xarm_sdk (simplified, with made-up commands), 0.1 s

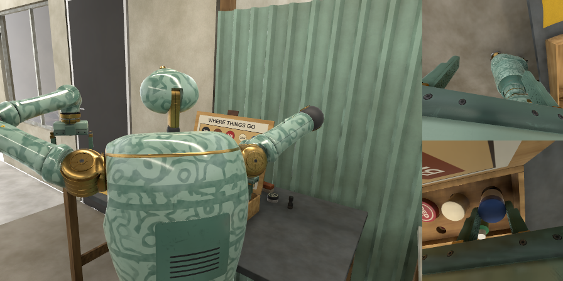R 336 -367 83, 0 0 -100, -81 -59 0, 43. L 449 307 289, 0 0 -100, 0 -100 0, 110. Base. Camera -672 169 599, 91 -34 -23, -34 -94 4
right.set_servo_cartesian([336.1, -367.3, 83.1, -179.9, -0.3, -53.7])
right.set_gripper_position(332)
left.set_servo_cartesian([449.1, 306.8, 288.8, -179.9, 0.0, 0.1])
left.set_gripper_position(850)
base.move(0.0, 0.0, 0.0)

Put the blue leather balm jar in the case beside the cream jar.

right.set_servo_cartesian([336.0, -366.9, 80.9, -179.9, -0.3, -53.7])
right.set_gripper_position(286)
left.set_servo_cartesian([449.0, 306.9, 288.7, -179.9, 0.1, 0.1])
base.move(0.0, -0.1, 0.0)
